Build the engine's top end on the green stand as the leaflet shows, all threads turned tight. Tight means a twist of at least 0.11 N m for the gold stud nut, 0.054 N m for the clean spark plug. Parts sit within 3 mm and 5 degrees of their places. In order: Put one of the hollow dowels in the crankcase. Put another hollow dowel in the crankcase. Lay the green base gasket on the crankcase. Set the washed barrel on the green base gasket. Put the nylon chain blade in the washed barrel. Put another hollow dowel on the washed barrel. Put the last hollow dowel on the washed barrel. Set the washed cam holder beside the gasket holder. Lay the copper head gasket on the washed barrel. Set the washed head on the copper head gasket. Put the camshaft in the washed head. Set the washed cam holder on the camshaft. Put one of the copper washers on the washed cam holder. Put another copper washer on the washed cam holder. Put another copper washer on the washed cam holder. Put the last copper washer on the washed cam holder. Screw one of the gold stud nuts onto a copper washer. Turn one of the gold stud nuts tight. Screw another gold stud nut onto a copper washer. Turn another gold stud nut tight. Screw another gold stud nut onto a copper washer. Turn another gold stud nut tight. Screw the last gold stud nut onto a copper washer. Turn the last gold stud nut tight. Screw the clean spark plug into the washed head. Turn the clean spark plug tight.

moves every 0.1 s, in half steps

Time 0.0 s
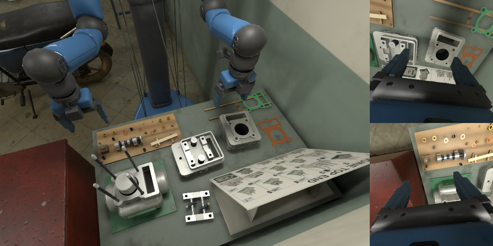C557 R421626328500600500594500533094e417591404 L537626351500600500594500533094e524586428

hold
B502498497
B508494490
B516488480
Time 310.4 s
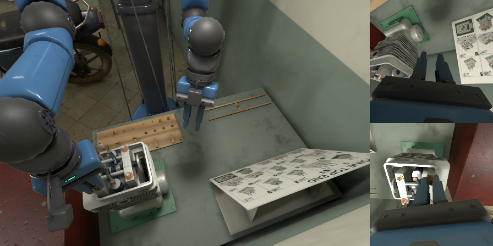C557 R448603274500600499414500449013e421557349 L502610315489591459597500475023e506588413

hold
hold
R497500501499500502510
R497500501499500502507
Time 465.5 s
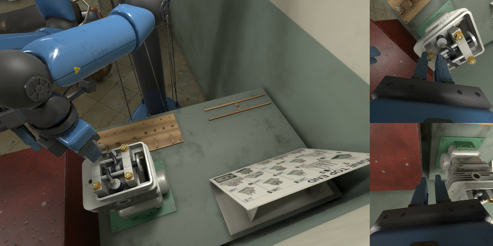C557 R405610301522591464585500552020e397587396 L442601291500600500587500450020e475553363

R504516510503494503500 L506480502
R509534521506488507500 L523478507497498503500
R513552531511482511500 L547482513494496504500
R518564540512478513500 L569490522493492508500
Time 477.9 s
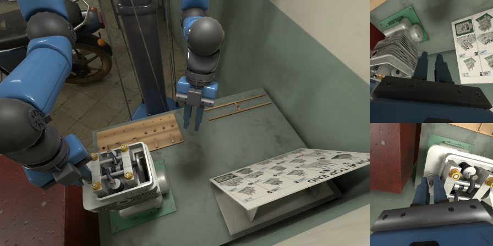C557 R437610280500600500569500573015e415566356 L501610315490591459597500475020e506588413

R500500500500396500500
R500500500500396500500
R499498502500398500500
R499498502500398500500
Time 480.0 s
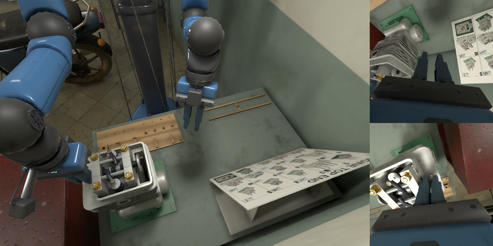C557 R437610280500600500401500488009e415566356 L501610315490591459597500475020e506588413

R499498502500508500500
R499500502500544500500
R499500502500582500500
R499500502500600500500
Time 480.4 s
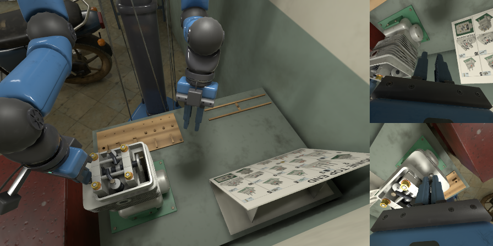C557 R437610280500600500402500521009e415566356 L502610315490591459597500475020e506588413

R499500502500602500500
R500500500500602500500
R502500501500604500500
R502500501500604500500
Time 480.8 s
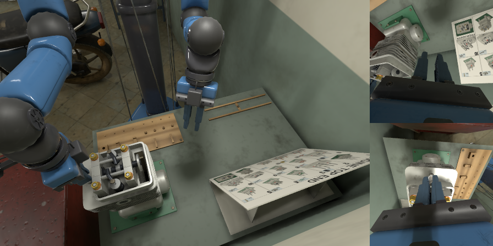C557 R437610280500600500455500589009e415566356 L501610315490591459597500475020e506588413

R500500500500602500500
R500500500500602500500
R500500500500604500500
R500500500500604500500
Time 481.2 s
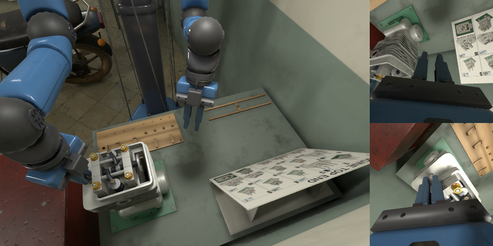C557 R437610280500600500532500595009e415566356 L501610315490591459597500475020e506588413

R500500500500604500500
R500500500500602500500
R500500500500602500500
R500500500500604500500
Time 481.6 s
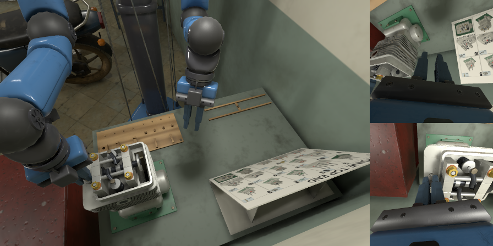C557 R437610280500600500590500544009e415566356 L502610315490591459597500475020e506588413

R500500500500602500500
R500500500500602500500
R500500500500604500500
R500500500500604500500
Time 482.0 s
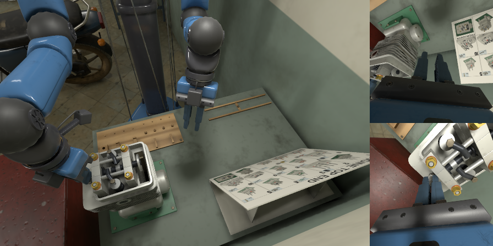C557 R437610280500600500594500467009e415566356 L502610315490591459597500475020e506588413

R500500500500602500500
R500500500500602500500
R500500500500602500500
R500500500500604500500
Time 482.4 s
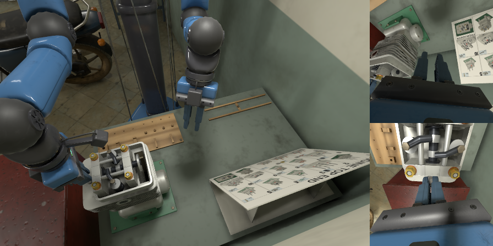C557 R437610280500600500543500410009e415566356 L502610315490591459597500475020e506588413

R500500500500604500500
R500500500500602500500
R500500500500602500500
R499500502500604500500
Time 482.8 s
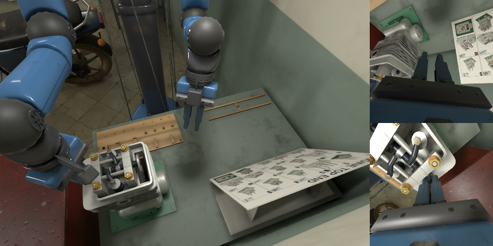C557 R437610280500600500466500406009e415566356 L501610315490591459597500475020e506588413

R499500502500604500500
R499500502500602500500
R499500502500596500500
R499500502502560501500
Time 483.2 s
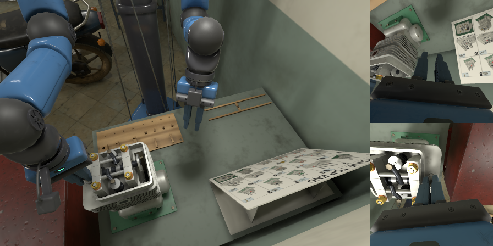C557 R437610280501600500412500453009e415566356 L502610315490591459597500475020e506588413

hold
R499500502500502500500
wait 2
R499500502500500500510
R499500502500500500506
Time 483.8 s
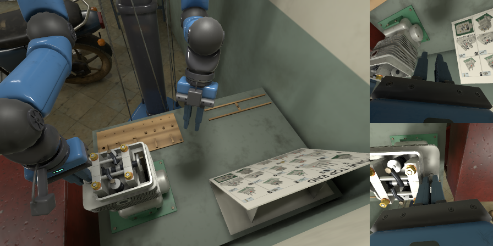C557 R437610280500600500410500456009e415566356 L502610315490591459597500475020e506588413

hold
hold
hold
hold
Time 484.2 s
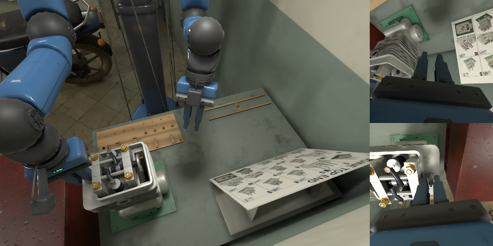C557 R437611280500600500410500456015e415566356 L501610315490591459597500475020e506588413

R501500498500492500500
R500500500500456500500
R500498500500418500500
R500498500500400500500
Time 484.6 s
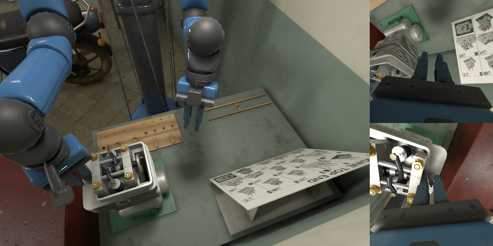C557 R437611280500600500437500422015e415566356 L502610315490591459597500475020e506588413

R500498500500396500500
R500500500500398500500
R500500500500398500500
R500500500500398500500
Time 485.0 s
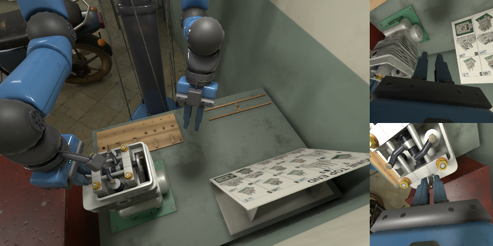C557 R437611280500600500511500401015e415566356 L502610315490591459597500475020e506588413

R499498502500396500500
R499498502500396500500
R500500500500398500500
R500500500500398500500
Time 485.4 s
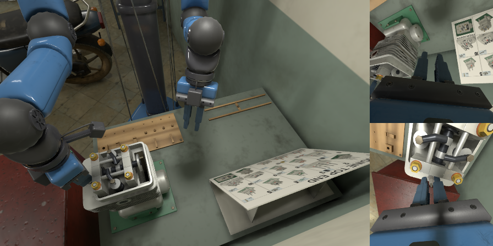C557 R437611280500600500578500438015e415566356 L501610315490591459597500475020e506588413

R500500500500396500500
R500500500500396500500
R499500502502398501500
R499498502502398501500
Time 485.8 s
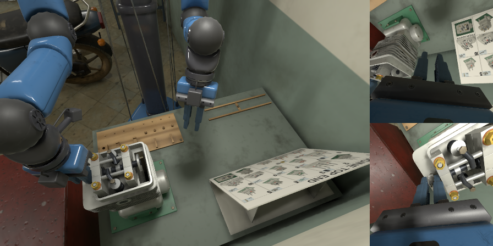C557 R437611280500600500599500512015e415566356 L502610315490591459597500475020e506588413

R502498501501396498500
R500498500501396498500
R500500500500398500500
R500500500500398500500
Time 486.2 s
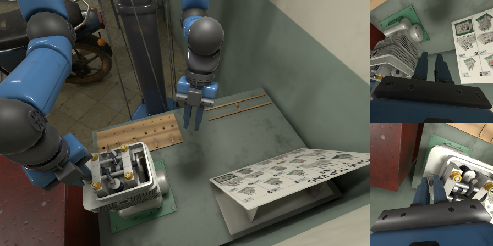C557 R437611280500600500561500579015e415566356 L501610315490591459597500475020e506588413

R500500500500398500500
R500498500500396500500
R500498500500396500500
R500500500498398499500
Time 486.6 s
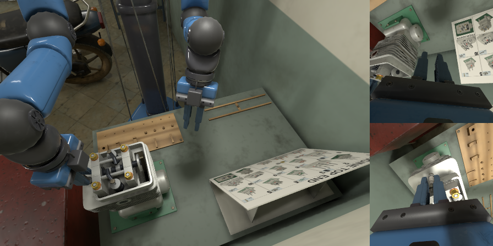C557 R437610280500600500487500599015e415566356 L502610315490591459597500475020e506588413

R499500502500398500500
R499500502500396500500
R500498500501396498500
R500500500500398500500
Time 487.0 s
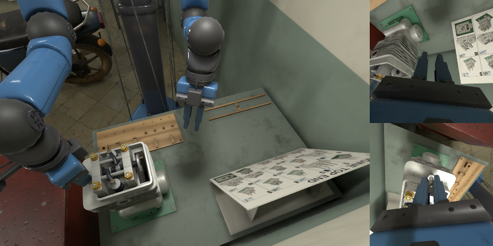C557 R437610280500600500420500560015e415566356 L502610315490591459597500475020e506588413

R500500500500398500500
R502500501500396500500
R500498500500404500500
R499498502500440500500
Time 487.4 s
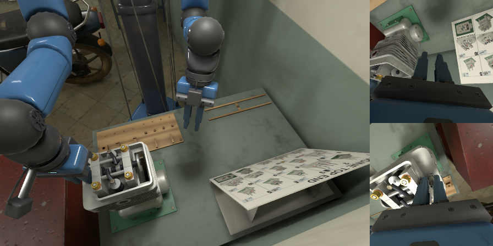C557 R437611280500600500400500497015e415566356 L502610315490591459597500475020e506588413

hold
R500500500
hold
R500500500500500500486
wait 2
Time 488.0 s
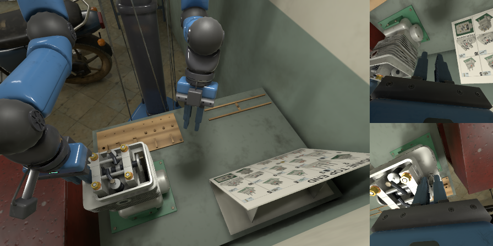C557 R437611280500600500401500489015e415566356 L501610315490591459597500475020e506588413

hold
hold
hold
R500498500500508500500
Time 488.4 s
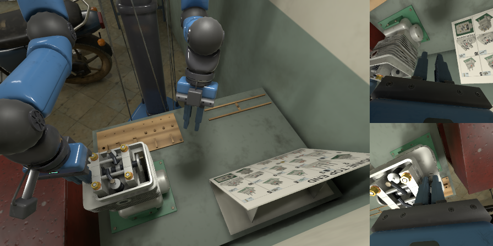C557 R437611280500600500401500489009e415566356 L502610315490591459597500475020e506588413

R500498500500544500500
R500498500500582500500
R500498500500600500500
R500498500500604500500
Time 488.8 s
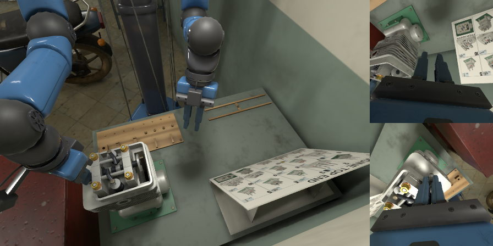C557 R437611280500600500408500540009e415566356 L501610315490591459597500475020e506588413

R500500500500602500500
R500500500500602500500
R500500500499602502500
R500500500499602502500
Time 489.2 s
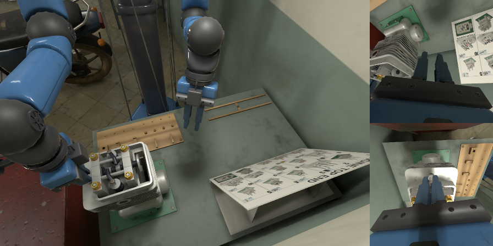C557 R437611280500600500464500593009e415566356 L501610315490591459597500475020e506588413

R500500500500604500500
R500500500500604500500
R500500500500602500500
R500500500500602500500
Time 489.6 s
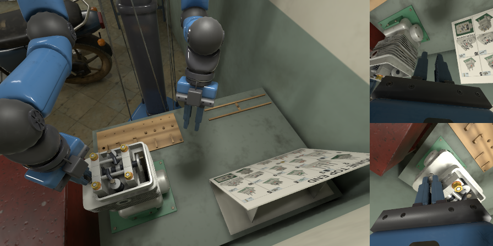C557 R437611280500600500541500591009e415566356 L501610315490591459597500475020e506588413

R500500500500604500500
R500500500499604502500
R500500500500602500500
R500500500500602500500
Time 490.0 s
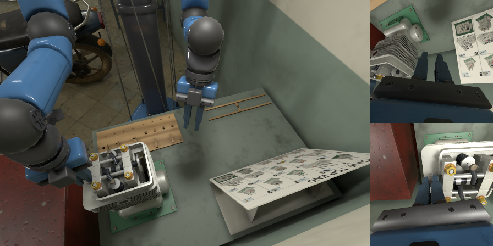C557 R437611280500600500594500535009e415566356 L501610315490591459597500475020e506588413

R500500500500604500500
R500500500500602500500
R500500500500602500500
R500500500500604500500
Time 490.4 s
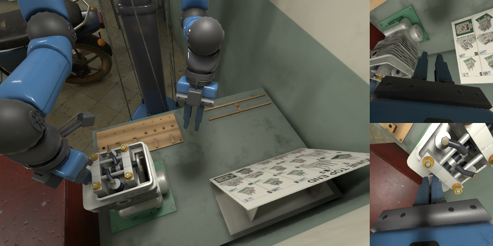C557 R437611280500600500591500458009e415566356 L502610315490591459597500475020e506588413

R500500500500604500500
R500500500500602500500
R500500500500602500500
R500500500500604500500
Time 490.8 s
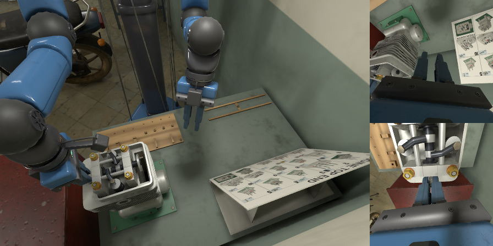C557 R437611280500600500534500406009e415566356 L502610315490591459597500475020e506588413

R500500500500604500500
R500500500500602500500
R500500500500602500500
R500500500500604500500
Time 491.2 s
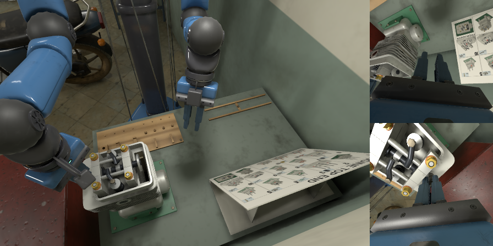C557 R437611280500600500457500410009e415566356 L501610315490591459597500475020e506588413

R499500502500602500500
R499500502500596500500
R500500500502560501500
hold
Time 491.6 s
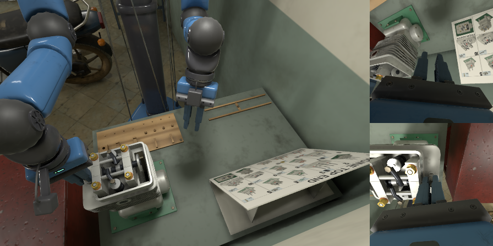C557 R437611280500600500412500452009e415566356 L502610315490591459597500475020e506588413

R499500502500502500500
hold
hold
R500500500500500500510
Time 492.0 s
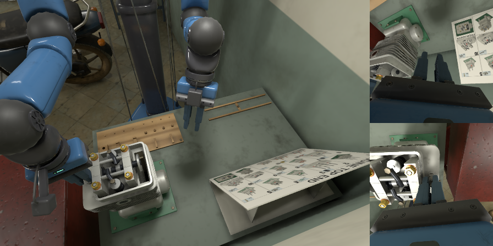C557 R437611280500600500411500455009e415566356 L502610315490591459597500475020e506588413

R500500500500500500506
hold
hold
L500500500
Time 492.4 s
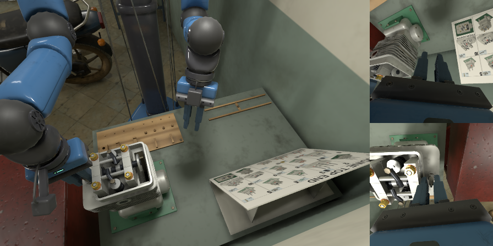C557 R437611280500600500410500455015e415566356 L501610315490591459597500475020e506588413

hold
R499498502500494500500
R499498502500456500500
R500500500500416500500
